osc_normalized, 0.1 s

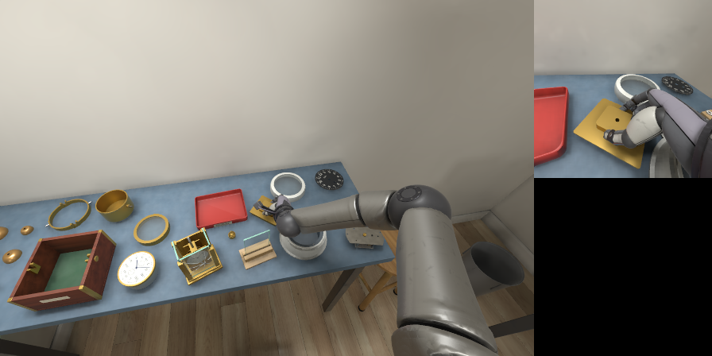R 586 -105 31, 40 46 -79, 76 -65 0, 25, tips 13 13 104, 13 64 105, 5 38 53, -8 36 47. Base. Camera 129 -16 691, 66 -12 -74, -18 -98 0

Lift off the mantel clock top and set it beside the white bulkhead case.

[0.000, 0.000, 0.000, 0.000, 0.000, 0.000, 0.40, -0.011, -0.079, 0.013, -0.010, 0.081, 0.012, 0.000, 0.000, 0.000, 0.000, 0.000, 0.000, 0.000, 0.000, 0.000]
